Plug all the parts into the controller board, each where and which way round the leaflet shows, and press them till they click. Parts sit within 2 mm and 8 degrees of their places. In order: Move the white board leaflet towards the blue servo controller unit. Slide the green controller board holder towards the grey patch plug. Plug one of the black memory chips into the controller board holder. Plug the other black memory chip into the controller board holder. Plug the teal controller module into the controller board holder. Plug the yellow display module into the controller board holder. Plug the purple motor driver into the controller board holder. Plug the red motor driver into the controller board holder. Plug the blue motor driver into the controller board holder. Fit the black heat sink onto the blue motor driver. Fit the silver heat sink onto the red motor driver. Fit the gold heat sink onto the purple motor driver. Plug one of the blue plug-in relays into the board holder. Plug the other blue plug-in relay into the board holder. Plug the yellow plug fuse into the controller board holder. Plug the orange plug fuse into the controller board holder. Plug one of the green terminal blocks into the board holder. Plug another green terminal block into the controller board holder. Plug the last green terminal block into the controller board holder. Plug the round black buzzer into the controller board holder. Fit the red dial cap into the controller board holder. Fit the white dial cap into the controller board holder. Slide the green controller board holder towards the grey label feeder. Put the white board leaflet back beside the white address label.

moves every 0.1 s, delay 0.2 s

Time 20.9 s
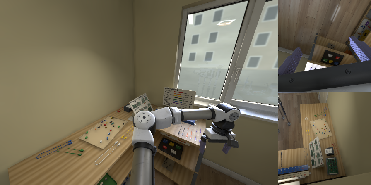C519 R594611338501600500400501502110e504563329 E501519

hold
B501499501
B505496504
B511492508
B517488513
B522484517
B527480522
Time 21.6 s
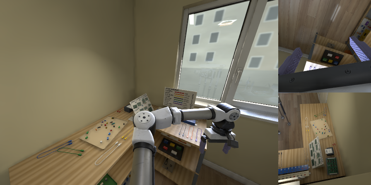C518 R594611338501600500400501502110e504563330 E501519

B532476525
B537473529
B541470532
B546467536
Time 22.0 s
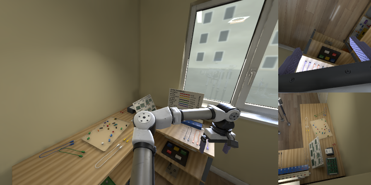C518 R594611338501600500400501502110e504563329 E501519

B550465539
B553463542
B556461544
B558459546
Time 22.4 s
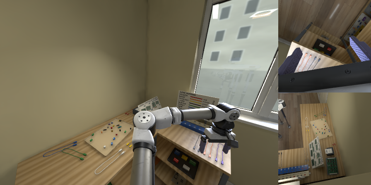C518 R594611338501600500400501502110e504563329 E501519

B560457547
B562456548
B563456549
B564456549
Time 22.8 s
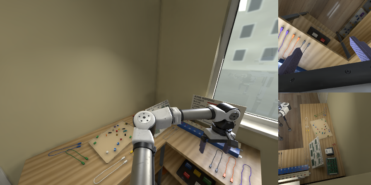C519 R594611338501600500400501502110e504563329 E501519

B564456550
B563456549
B562456548
B561457547
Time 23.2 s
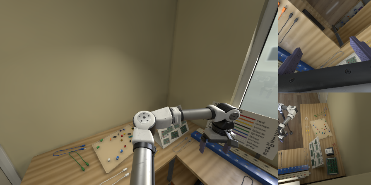C519 R594611338501600500400501502110e504563329 E501519

B559459546
B556461544
B552463541
B549465539
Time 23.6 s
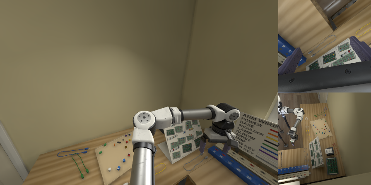C519 R594611337501600500400501502110e503563332 E501519

B545467536
B541470532
B537473528
B532477525
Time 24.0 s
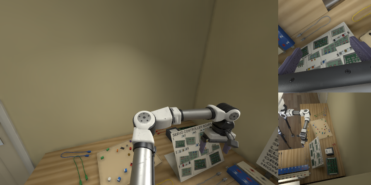C519 R594611337501600500400501502110e504563331 E501519

B527480522
B521484517
B516488513
B510492508
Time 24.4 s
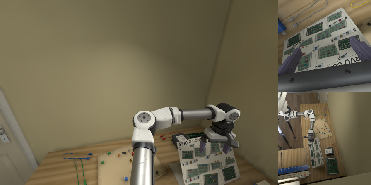C519 R594611337501600500400501502110e503563329 E501519

B505496504
hold
hold
hold
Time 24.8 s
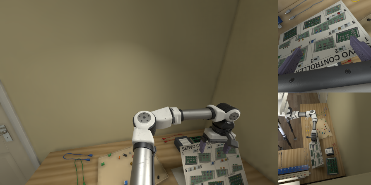C519 R594611337501600500400501502110e504563329 E501519

hold
E500501
E494514
E482542
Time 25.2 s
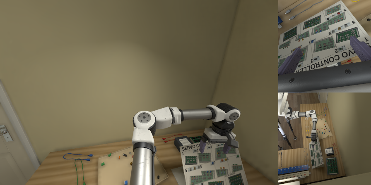C519 R594611338501600500400501502110e504563329 E501519

E466577
E454605
E449616
E453607
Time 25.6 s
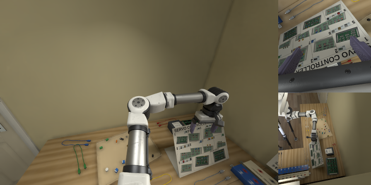C529 R585607345501600500400501494110e495558330 E496529

E466577
hold
hold
hold
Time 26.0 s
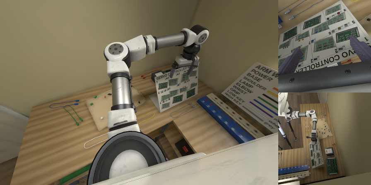C554 R560597364501600500403501475110e476549332 E486554

hold
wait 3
B501499495
B503496482
B507491465
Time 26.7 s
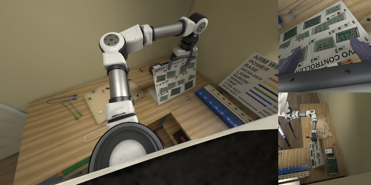C555 R559597365501600500403501474110e475548332 E485555

B511487449
B513484438
B514483432
B513483433
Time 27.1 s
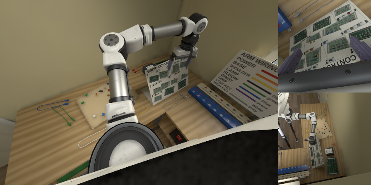C555 R559597365501600500403501474110e475548332 E485555

B512484440
B510487452
B507492468
B503497485
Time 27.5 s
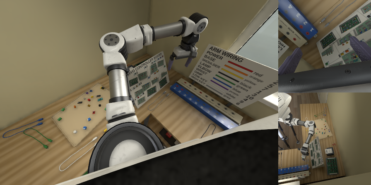C555 R559597365501600500403500474110e477548333 E485555

hold
hold
hold
hold
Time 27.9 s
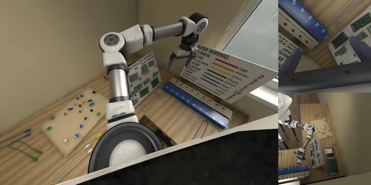C555 R559597365500600500403500474110e475548332 E485555

R496497501499497501460
R490493503499492502460
R482492506498485503460
R473493508496478504500
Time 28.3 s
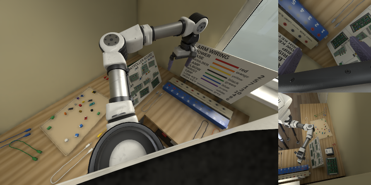C555 R558596365500600499404500472110e474547331 E485555

R464496511494469504460
R457498512492463505463
R454499513490460504500
R453499513489459503500
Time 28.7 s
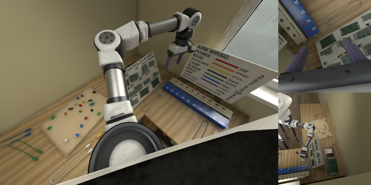C555 R546594369496600492420492440065e469545329 E485555

R453500514489459502500
R454499514490459500500
R455499515490460498500
R456499515490460497500
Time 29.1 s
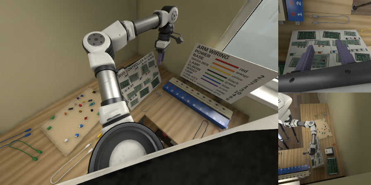C555 R527593374502597476466478409050e459547326 E485555

R457500516490460496500
R457500517492459494500
R457499518493460493500e468505481
R459499518494462492500
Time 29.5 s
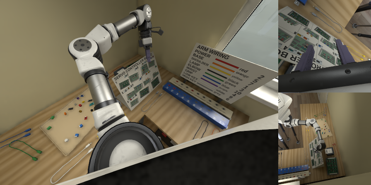C555 R509593381523592469518465408050e447550321 E485555

R464499516496467493500
R471501513497473494500
R479503510498481495500
R487508507499488497500
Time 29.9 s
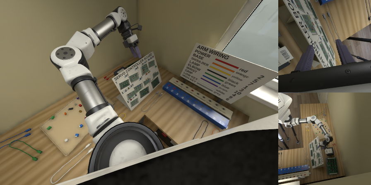C555 R493593388546587480556454431050e436552313 E485555

R494513503500494499500
R499516501
R500514500
R500510500
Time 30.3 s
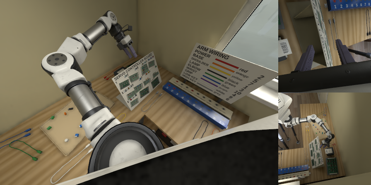C555 R488595390552584486564451441050e433554311 E485555

R500505500
hold
hold
R504507498
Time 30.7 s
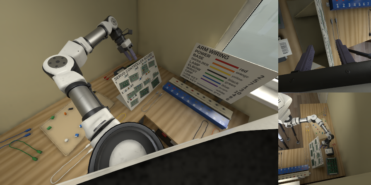C555 R488600390552584487564451441050e432557311 E485555

R508513497
R510518497
R511517497
R511517497
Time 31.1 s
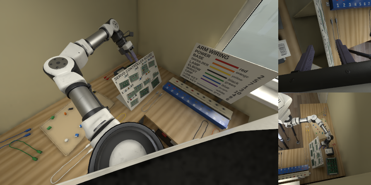C555 R491604389552585487564451441050e432558311 E485555

R510516497
R506510498
hold
R500500500
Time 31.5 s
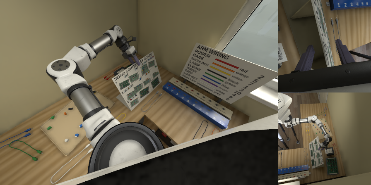C555 R495610388552585486564451441050e431561312 E485555

R500500500500500500460
R500500500500500500460
R500500500500500500460
hold
R500500500500500500460
R500500500500500500473
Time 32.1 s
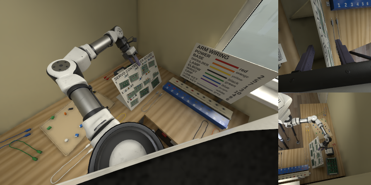C555 R495610388552585487564451441034e431561312 E485555

hold
hold
hold
hold
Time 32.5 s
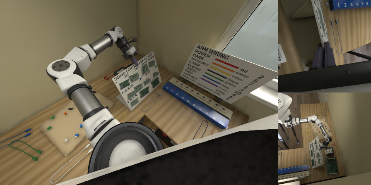C555 R495610388552584486564451441003e431561312 E485555

R500497500
R500493500
R500486500
R500481500
R500476500500500499500
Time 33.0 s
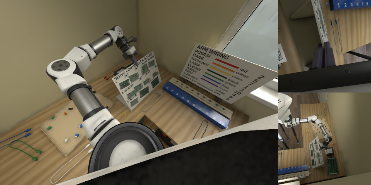C555 R495609388551585487564452441003e431560311 E485555

R500475500
R500475500
R500477500e504486499
R502481498500501499500
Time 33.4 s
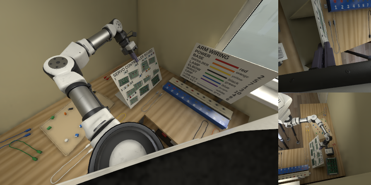C555 R495600388552585487564452441003e432556311 E485555

R505485497500502499500
R510490493499504499500
R515495489499507500500
R521498484500510500500
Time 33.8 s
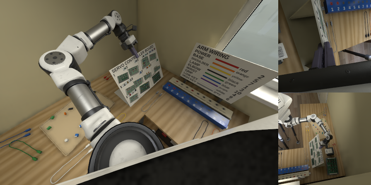C555 R496592387552584486563451439003e434552311 E485555

R526499480500512500500
R532499475499514499500
R537499472499517499500
R542499468499519499500
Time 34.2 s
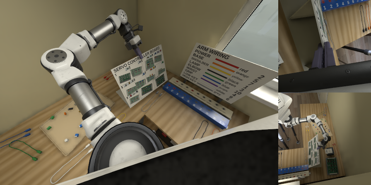C555 R504592382549585480555452432003e435551312 E485555

R546499465500521500500
R548499464500522500500
R548498464499522499500
R547499464499522499500e528499518
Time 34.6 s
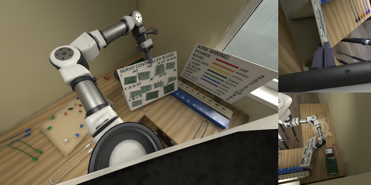C555 R523592367541585466532452419003e442551318 E485555

R547499465499522499500e532497518
R547499465499522500500
R547498465499522500500
R547499465500522500500
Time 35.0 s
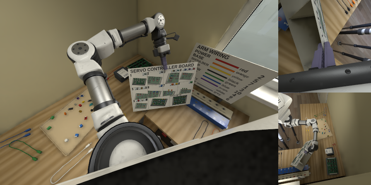C555 R542592353529584454505451413003e455551326 E485555

R547499465500522499500
R547499465499522499500
R547498466499521500500
R545499468499521500500
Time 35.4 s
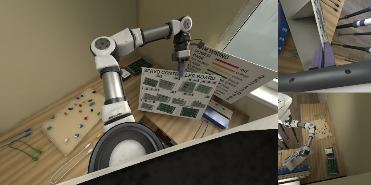C555 R559592340515584449481451415003e469551331 E485555

R543499469500520500500
R538500472500518500500
R534499476500515500500
R528499481499512500500
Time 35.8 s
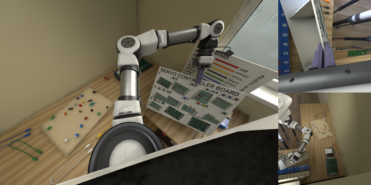C555 R579592325497584446454451426003e496552335 E485555

R523500484499510500500e532500496
R516503488499508500500e523499496
R511506491500506500500e517500497
R506510495500503500500e509506500
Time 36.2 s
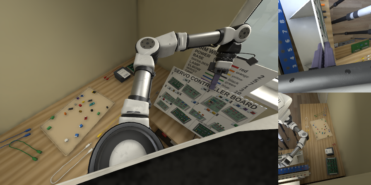C555 R589592318488584447443451434003e507553334 E485555

R503514498e504507501
R501518500e501509502
R500519500499500501500
R499519500
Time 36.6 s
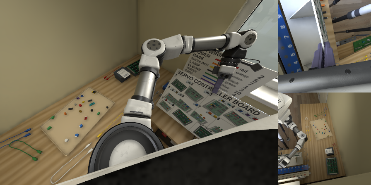C555 R593597315486584448439452437003e512555333 E485555

R500520499
R499518500
R499516500
R500511500
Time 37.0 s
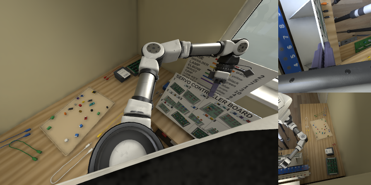C555 R593605315486584448439451438003e511559334 E485555

R500508499500501500540
R500503499500501500540
R500501500500500500540
R500500500500500500540
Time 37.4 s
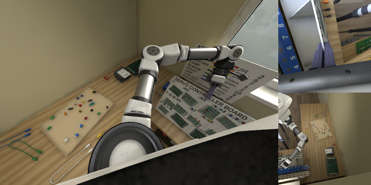C555 R593610315486584448439451438003e511561335 E485555

R500500500500500500527
hold
hold
hold
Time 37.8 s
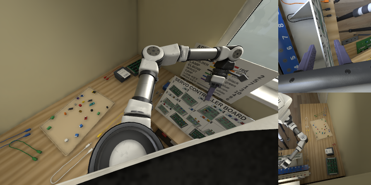C555 R593610315485584448439451438049e512561335 E485555

R500499501
R501493505
R502487508
R503483510
R503483511
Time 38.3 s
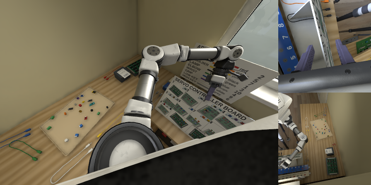C555 R593608316485584448439451438050e512560334 E485555

R503483511
R503484510
R502490506
hold
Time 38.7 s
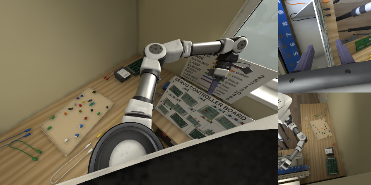C555 R594601321485584448439451438050e514557333 E485555

hold
R496499505500499500486
R490498511501497500500
R481496521501494499500
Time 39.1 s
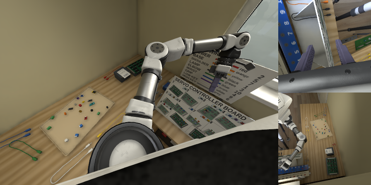C555 R594599322485584448439451438050e514557333 E485555

R472494530502492498500
R462493540503489497500
R456493547504487497500e451491502
R452494552505484497500
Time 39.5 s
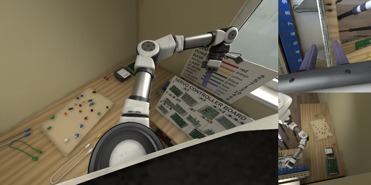C555 R586597331491586449444454432036e507556335 E485555

R452494553505481496500
R452496553506480496500
R452498553506480497500
R452500554507480498500
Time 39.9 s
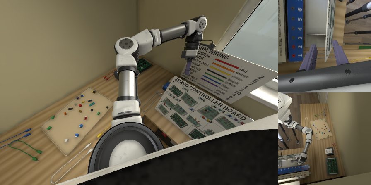C555 R566595352508589455460461417036e486554335 E485555

R452501555507480498500
R451504555507480498500
R451507554507480499500
R451510554508479500500e480500493
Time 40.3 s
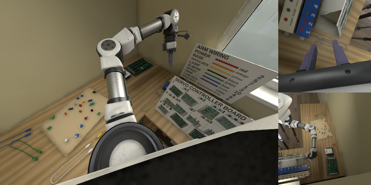C555 R547595375522592468484471406036e470553332 E485555

R452513555508479500500
R452518554508480500500
R453523553508480500500
R454530551508480501500
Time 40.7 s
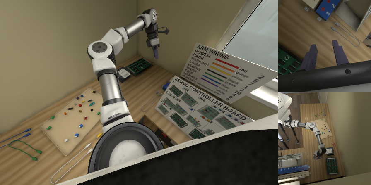C555 R524600400531594487515482403036e461555330 E485555

R456535549507479502500
R460543546507480502500
R464549542507481502500
R470556535506484503500
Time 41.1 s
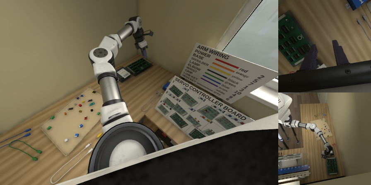C555 R506614420530595505543491410036e461563331 E485555

R477559528505486503500
R484558520504489502500
R489554514503492501500
R494547509502496501500
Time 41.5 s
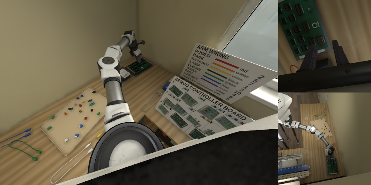C555 R495637432525595516560498420036e464575333 E485555

R498541505502498501500
R500533502
R499526501
R500517501500500500500
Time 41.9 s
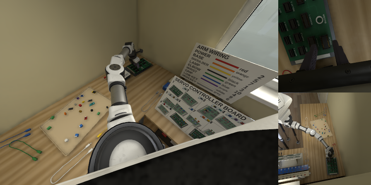C555 R493652434524595520564500423036e468583334 E485555

R501510500
R501504500
hold
hold
